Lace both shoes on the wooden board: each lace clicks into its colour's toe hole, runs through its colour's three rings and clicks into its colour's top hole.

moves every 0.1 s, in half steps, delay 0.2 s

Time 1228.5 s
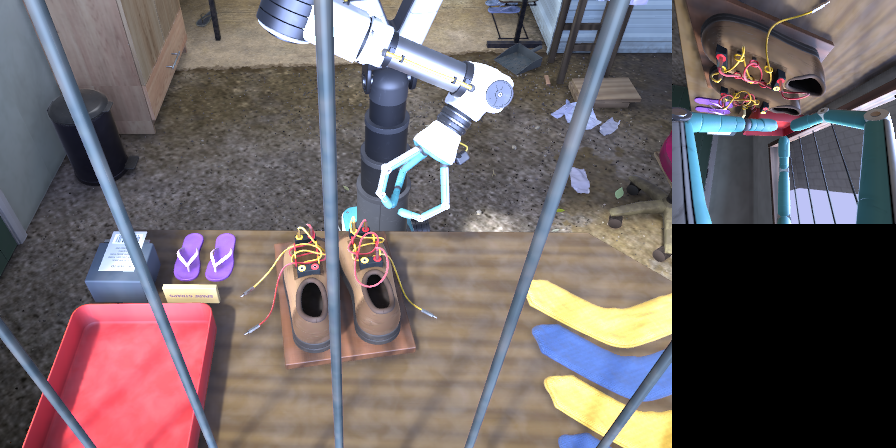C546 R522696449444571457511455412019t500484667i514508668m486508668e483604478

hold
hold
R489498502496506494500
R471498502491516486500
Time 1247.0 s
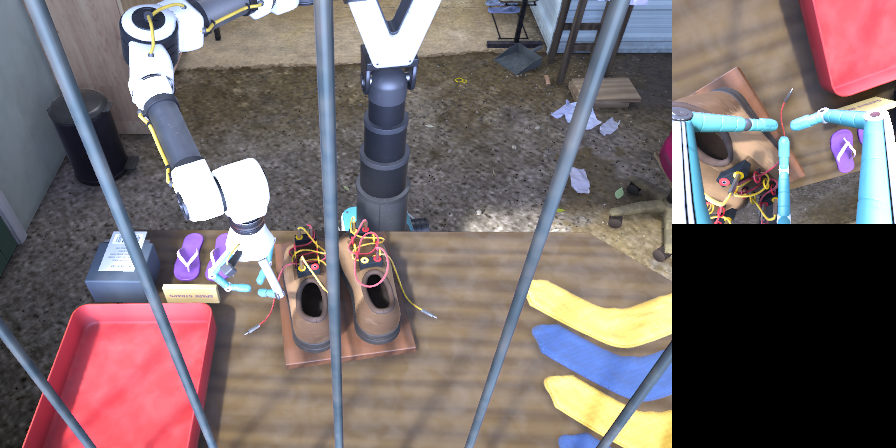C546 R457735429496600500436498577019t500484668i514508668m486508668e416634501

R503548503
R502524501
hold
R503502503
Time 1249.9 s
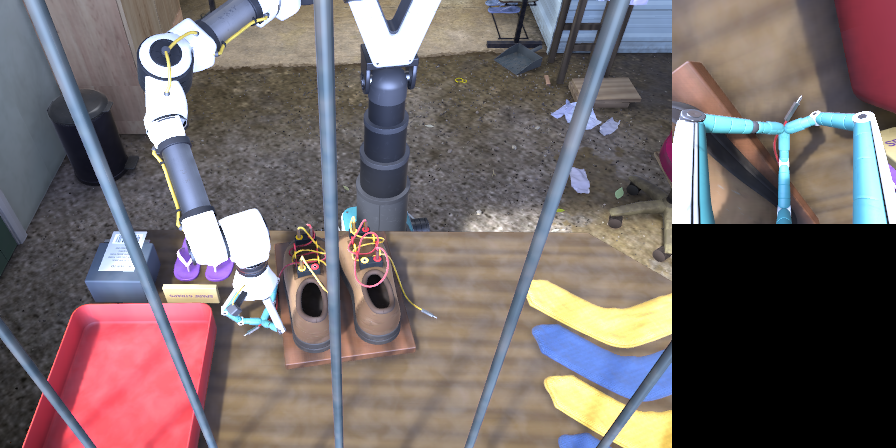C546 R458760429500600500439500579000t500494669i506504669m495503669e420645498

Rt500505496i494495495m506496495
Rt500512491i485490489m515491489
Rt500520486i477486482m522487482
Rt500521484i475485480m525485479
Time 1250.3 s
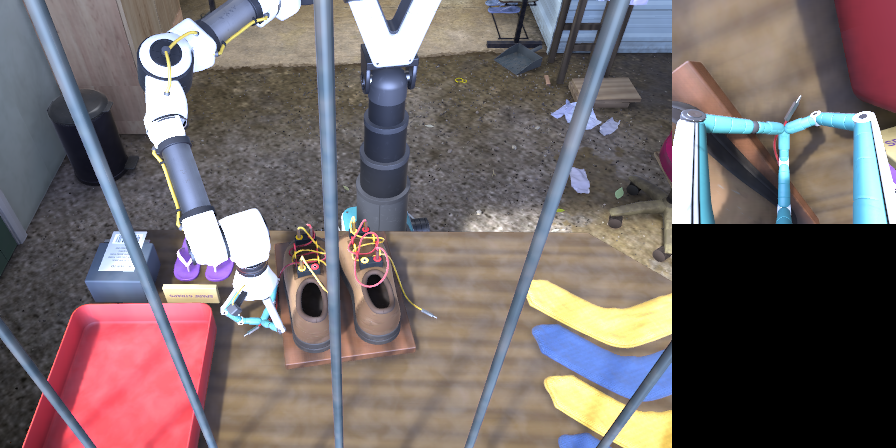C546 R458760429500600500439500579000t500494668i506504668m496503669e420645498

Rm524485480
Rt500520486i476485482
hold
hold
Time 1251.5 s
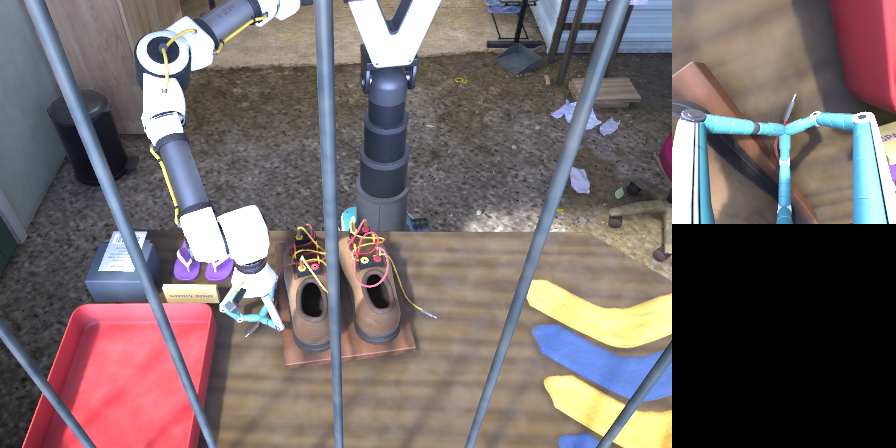C546 R457755429500600500439500579000t500496666i505504667m497503668e418642499

R502378505499488504500
R506386507497474507500e483452515
R510398508495454513500e489454511
R513410511493436517500e493454508
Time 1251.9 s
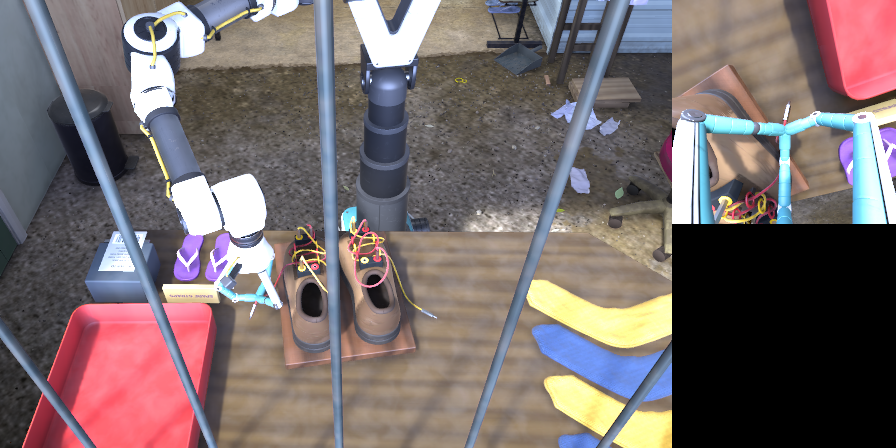C546 R458736429499600498434501575000t500496666i505504667m497503668e414634503

R513418511494424521500
R512424513495420524500
R514426514496418526500
R515428512500418528500
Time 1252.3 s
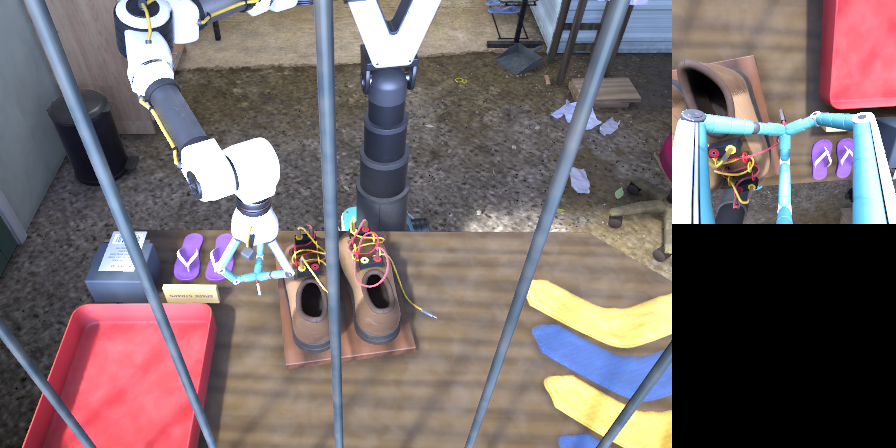C546 R459722430490599492410494544000t500496666i505504667m497503668e413626504

R518432514501418530500
R524438516503418531500
R534448517504420534500e517462489
R541456520508420535500
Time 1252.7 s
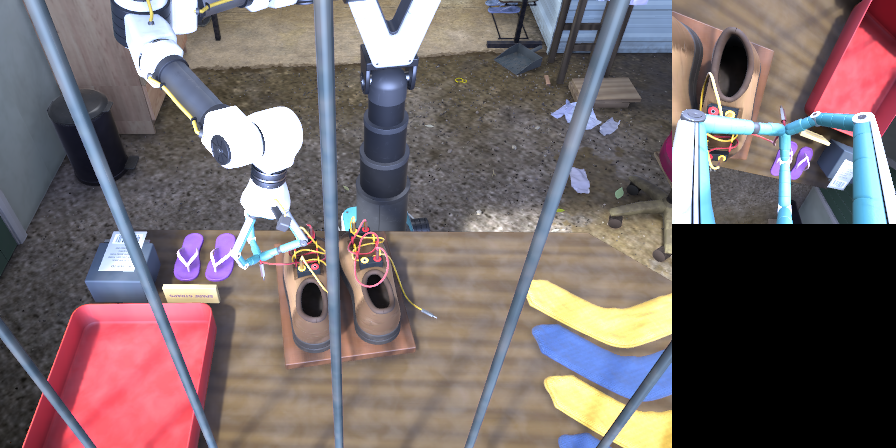C546 R461711432479597484402479498000t500496666i505504667m497503668e414621504

R551468522509422538500
R557482524513422539500
R558494522515424540500
R557502520516424541500
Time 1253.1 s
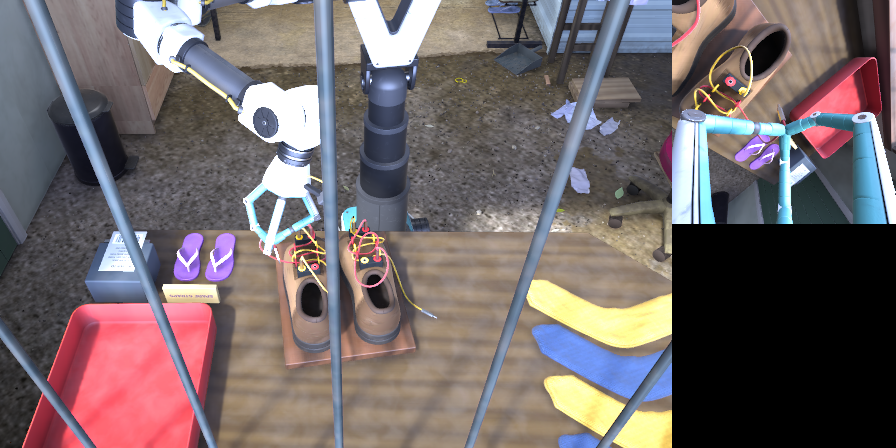C546 R467705435468592476420461454000t500496666i505504667m497503668e419615500

R551508518518426541500
R546514514519428544500
R539520511521430545500
R535524505523430545500e569486460
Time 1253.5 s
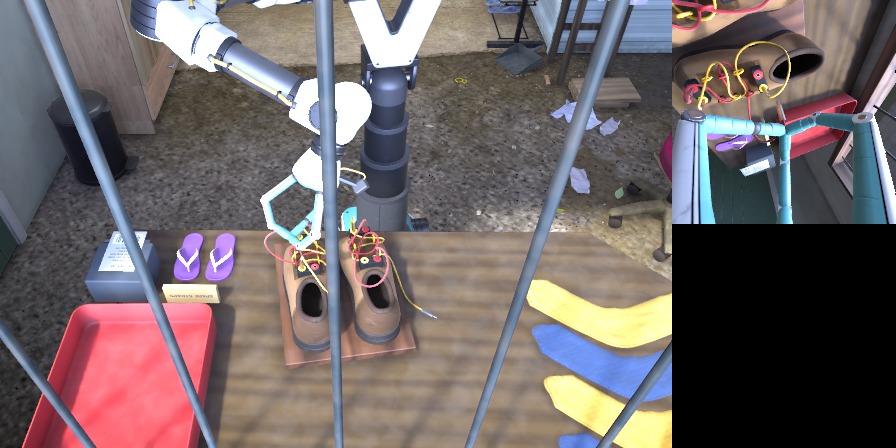C546 R475706437459586469459452423000t500496666i505504667m497503668e429612493

R529528503526432549500e571488461
R527528502528434549500
R525528501526440549500
R523526502526446544500
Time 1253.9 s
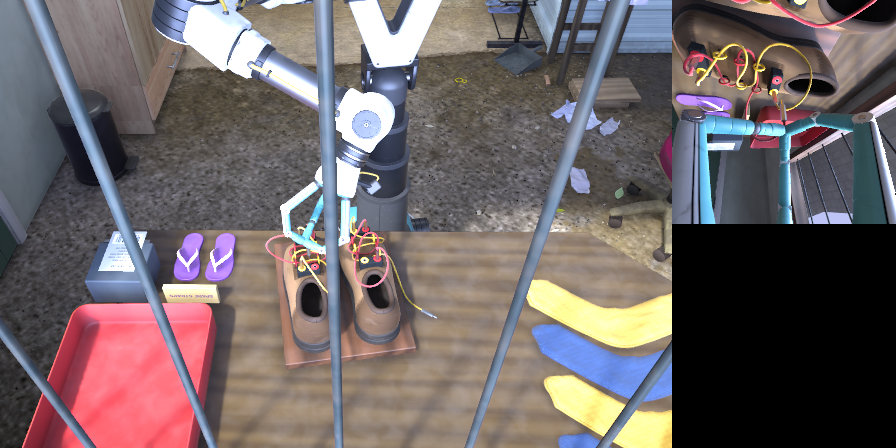C546 R480710437450578462506459409000t500496666i505504667m497503668e442610486

R518518503521460534500
R512510502512476520500
hold
hold
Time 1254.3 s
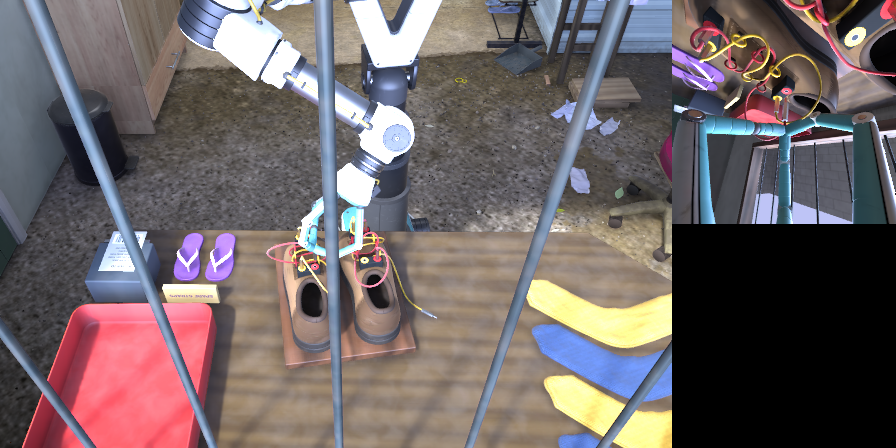C546 R482713436444571457537475410000t500496666i505504667m497503668e452610482

hold
hold
hold
R496502500
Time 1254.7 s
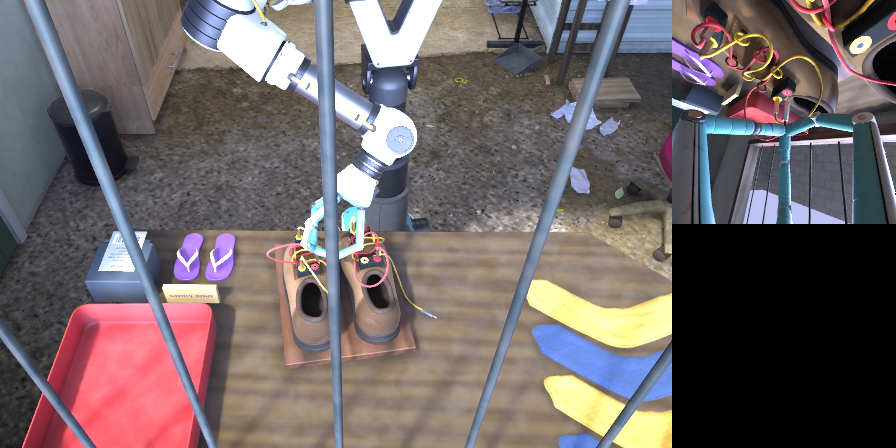C546 R482714436444571457538475411000t500496666i505504667m497503668e452610482

R490508498
R490514498
R496516500
R501516503
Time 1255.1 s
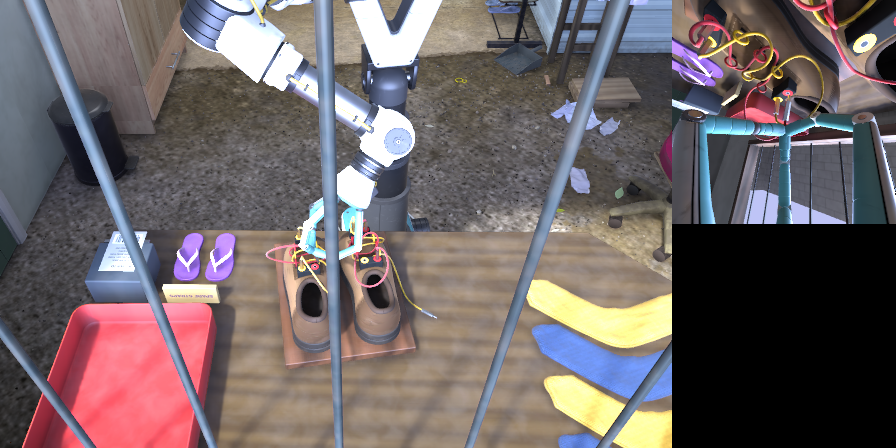C546 R481715436444571457538475411000t500496666i505504667m497503668e451611482

R505514504
R503510503
hold
hold
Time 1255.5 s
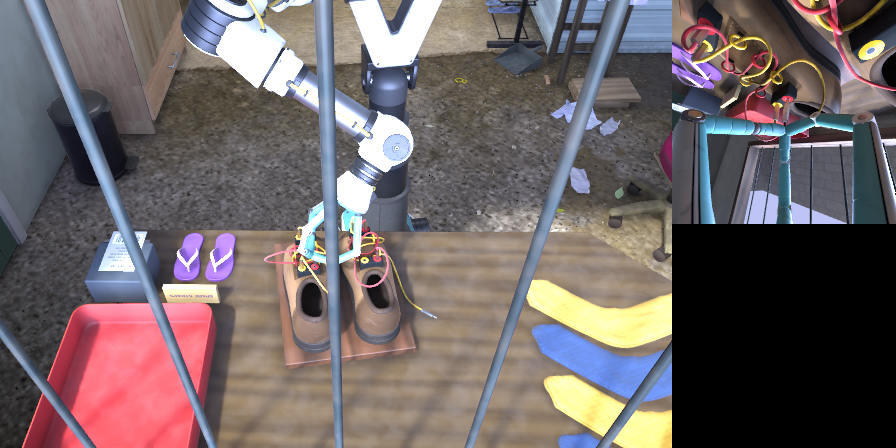C546 R481718436444571457538475411000t500496666i505504667m497503668e452612481

hold
hold
R503498503
R501500503
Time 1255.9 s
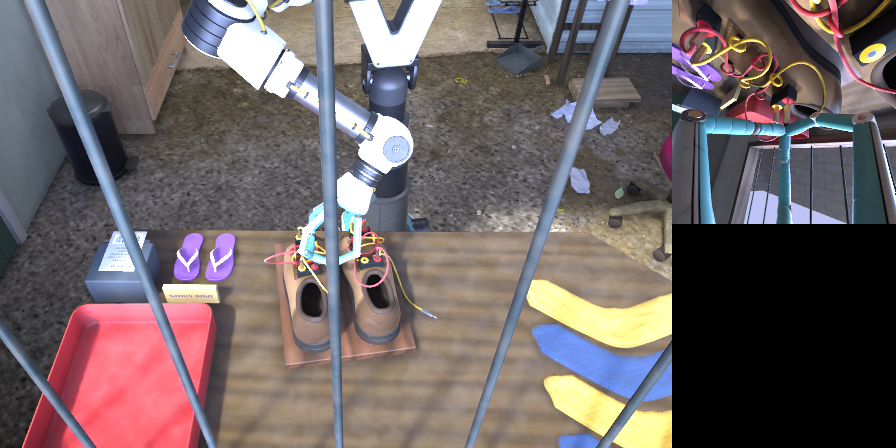C546 R481718436444571457538475411000t500496666i505504667m497503668e452613481

R500504504
R499510504
R499516502
R499518502t500516490i480487486m519488485
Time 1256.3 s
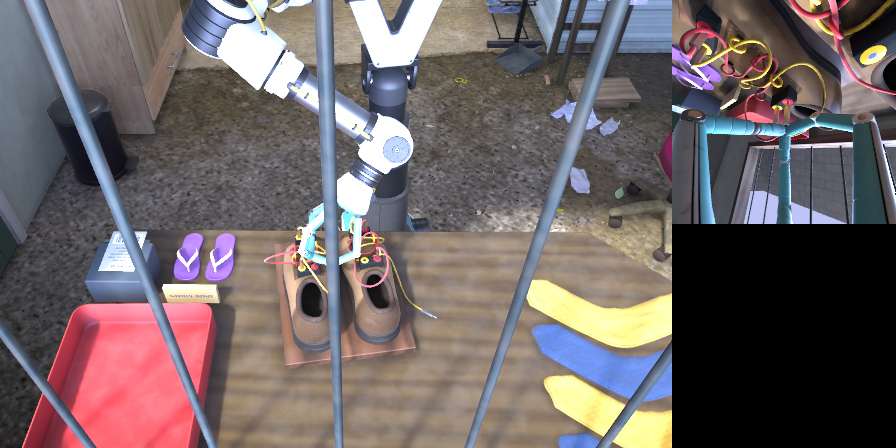C546 R481719436444571457538475411000t500496666i505504667m497503668e452613481

R502518501t500513493i485489490m515490489e497522497
R501516503t500514491i482488488m517489487e494522498
Rt500516490i480487486m520488485e492522499
Rt500518488i478485484m522486483
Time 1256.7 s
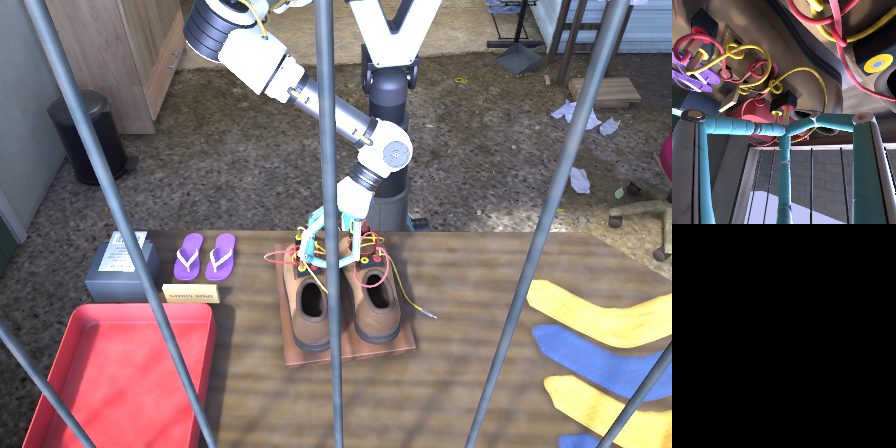C546 R481721436444571456538475411000t500496666i505505667m497503668e452615481

Rt500519487i476484482m524485481
hold
Rt500519487
hold
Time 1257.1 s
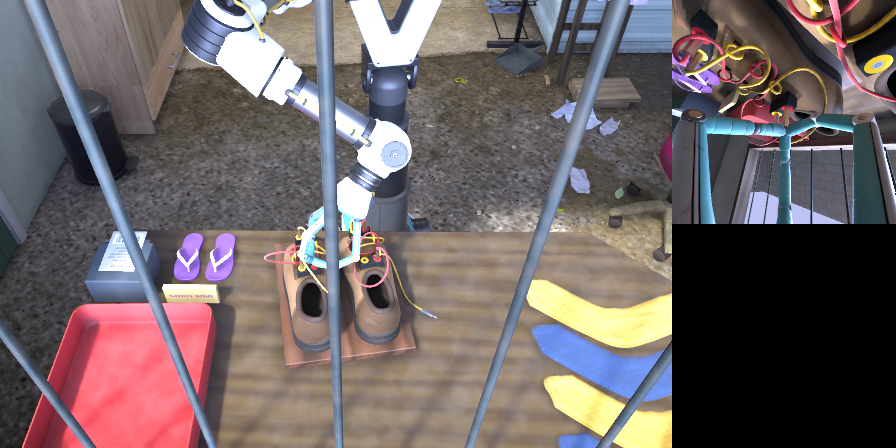C546 R481721436445571457538475411000t500496666i504505667m497503668e451616481

R501508503
R501502503
R501494503
R501488503
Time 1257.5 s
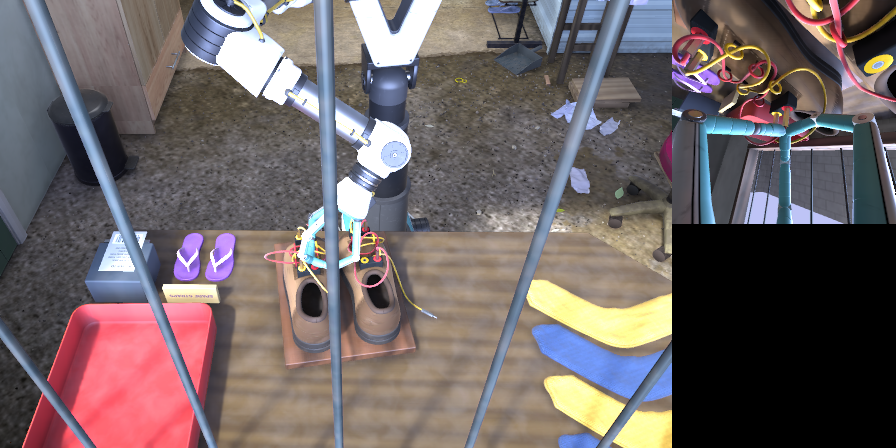C546 R481721436445571457538475411000t500496666i504505667m497503668e451616481

R501482503
R501484503499500502500
Rt500516490i481486486m519487485
Rt500514491i482487488m518489487
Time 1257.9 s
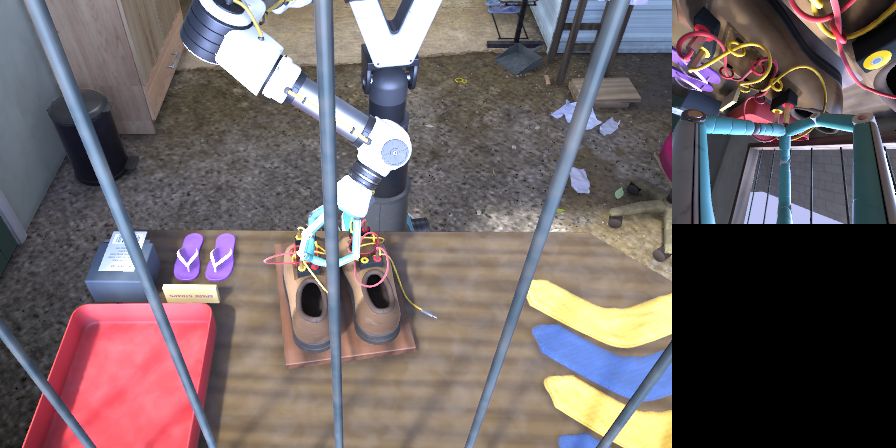C546 R481719436444571457538476411000t500496666i504505667m497503668e450615481

Rt500515491m518488486
Ri481487487
Rt500516490i481487486m519488485
R501496503
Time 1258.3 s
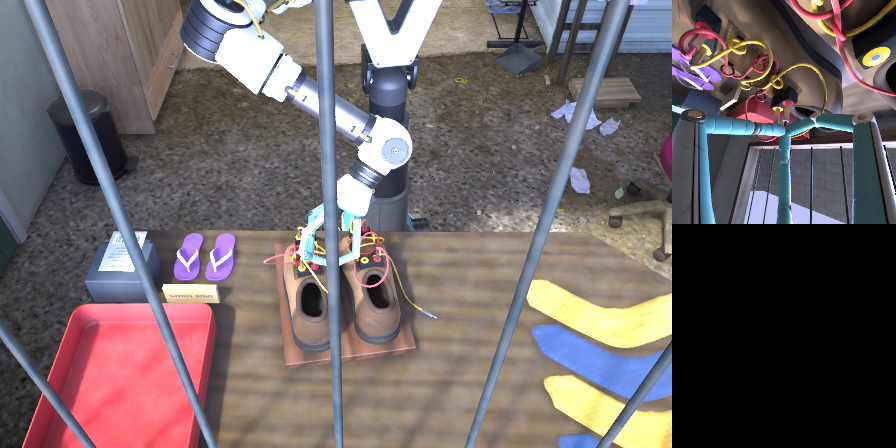C546 R481719436444571457538476411000t500496666i504505668m497503668e451615481

Rt500517489i480486485m520487484
hold
R499496502m521487483
Rt500518488i479486484
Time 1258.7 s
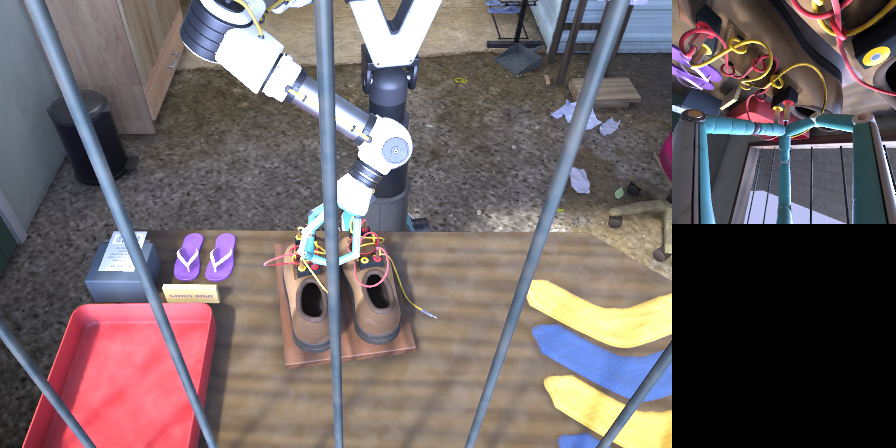C546 R481719436444571457538476411000t500496666i504505667m497503668e451615481

Ri479485484
Rt500519487i477485482m523486481
Rt500520486i477484481m524485480
hold
Rt500517488i479485484m521487483
Rt500506495i491492492m509493491
Rt500493500i505500498m495502498
